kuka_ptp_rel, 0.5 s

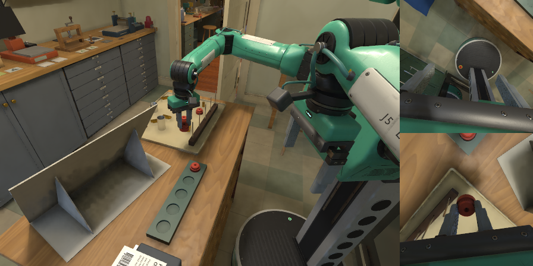R joints 94 47 -95 109 -88 87 -56, 553 -209 134, 0 0 -100, 88 47 0, 28. L joints 111 54 -72 136 124 -104 88, 332 208 330, 0 0 -100, 0 -100 0, 110. Torso joints 647. Base. Camera 557 487 614, -8 -80 -60, -100 7 3

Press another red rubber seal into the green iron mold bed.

R: PTP_REL {A1 -1.74, A2 -7.76, A3 -1.02, A4 2.78, A5 -2.00, A6 -2.50, A7 31.40}
R: GRIP(0.0)
L: PTP_REL {A1 -0.16, A2 0.06, A3 -0.11, A4 0.22, A5 -0.22, A6 0.17, A7 0.05}
SET_torso({t1 2.0})
